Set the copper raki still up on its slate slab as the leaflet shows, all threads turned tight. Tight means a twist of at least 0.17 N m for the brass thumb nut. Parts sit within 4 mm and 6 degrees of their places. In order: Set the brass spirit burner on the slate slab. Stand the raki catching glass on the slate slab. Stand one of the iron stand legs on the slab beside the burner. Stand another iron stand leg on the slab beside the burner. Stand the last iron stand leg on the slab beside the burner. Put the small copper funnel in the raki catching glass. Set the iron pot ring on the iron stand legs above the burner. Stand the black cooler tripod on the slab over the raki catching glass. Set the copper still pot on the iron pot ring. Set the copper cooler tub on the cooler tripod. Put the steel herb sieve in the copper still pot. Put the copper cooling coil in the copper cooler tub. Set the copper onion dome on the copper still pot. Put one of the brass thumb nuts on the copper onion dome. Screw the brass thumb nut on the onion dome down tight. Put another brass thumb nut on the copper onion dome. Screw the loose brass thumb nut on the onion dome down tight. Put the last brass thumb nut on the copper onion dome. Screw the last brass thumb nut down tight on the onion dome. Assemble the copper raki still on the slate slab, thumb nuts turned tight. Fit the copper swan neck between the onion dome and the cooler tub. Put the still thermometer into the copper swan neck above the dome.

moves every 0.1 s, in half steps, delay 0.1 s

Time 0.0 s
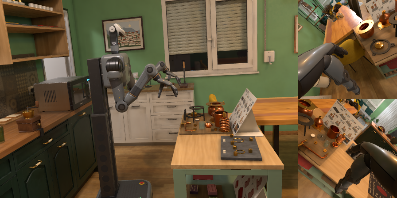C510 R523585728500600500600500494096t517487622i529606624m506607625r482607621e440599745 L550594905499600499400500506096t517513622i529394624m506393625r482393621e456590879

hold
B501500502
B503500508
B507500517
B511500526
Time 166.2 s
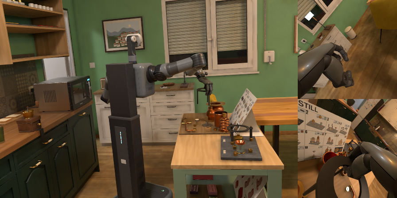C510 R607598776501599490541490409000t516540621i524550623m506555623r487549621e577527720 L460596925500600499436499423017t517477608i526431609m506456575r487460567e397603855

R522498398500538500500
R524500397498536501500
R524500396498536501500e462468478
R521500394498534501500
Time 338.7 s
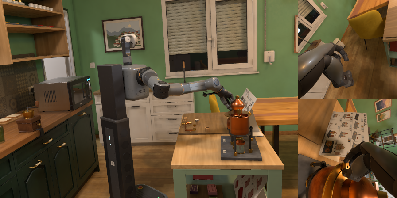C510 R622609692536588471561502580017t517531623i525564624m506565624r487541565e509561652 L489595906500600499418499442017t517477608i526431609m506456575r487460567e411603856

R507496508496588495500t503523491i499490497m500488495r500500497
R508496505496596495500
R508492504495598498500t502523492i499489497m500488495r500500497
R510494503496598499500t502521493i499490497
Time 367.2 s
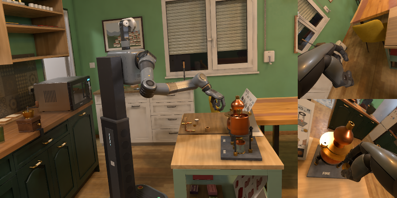C510 R600603677504600508576502435017t517528623i525562624m506561625r486543556e492559661 L489568906500600499418499442017t517477608i526431609m506456575r487460567e411575856

R565478440497532499500e571500508
R554510448497526499500e558504513
R531536469499516498500e530508512
R511546490
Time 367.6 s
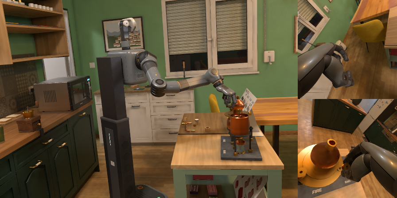C510 R614598664506600506559502420017t517528623i525562624m506561625r486543556e507560662 L489568906500600499418499442017t517477608i526431609m506456575r487460567e411575856

R500534500
hold
hold
R498500501
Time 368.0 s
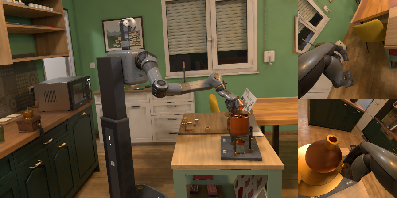C510 R615605662506600506557501418017t517528623i525562624m506561625r486543556e508561664 L489568906500600499418499442017t517477608i526431609m506456575r487460567e411575856

hold
hold
hold
R500498500495500504500
R500498500492502507500
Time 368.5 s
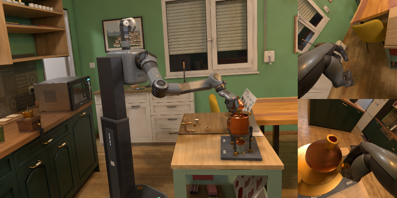C510 R615605662507600506557501418017t517528623i525562624m506561625r486543556e508561664 L489568906500600499418499442017t517477608i526431609m506456575r487460567e411575856

hold
R500500500
hold
hold
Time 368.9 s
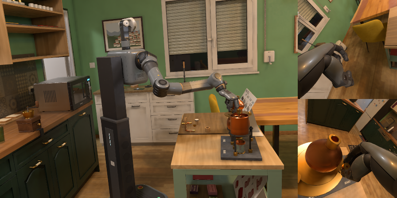C510 R615605662503600502557500418017t517528623i525562624m506561625r486543556e509561664 L489568906500600499418499442017t517477608i526431609m506456575r487460567e411575856

hold
R500500500
R503504501
R503508501498500501500
